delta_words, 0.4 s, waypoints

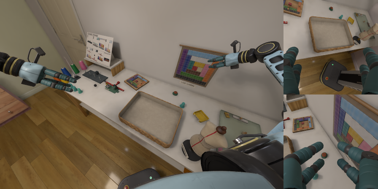R 457 306 566, -40 59 70, 87 0 50, 24, tips 19 -21 131, 19 20 131, -19 20 131, -19 -21 131. L -311 264 314, 69 68 24, 63 -41 -66, 112, tips 19 66 131, 19 -66 131, -19 -66 131, -19 66 131. Base. Camera 699, 0 73 68, 100 0 0

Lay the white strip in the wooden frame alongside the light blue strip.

R left 1 open 1t500501500i500501500m500501500r500500500 L left 1 tipaway 0 B419430507
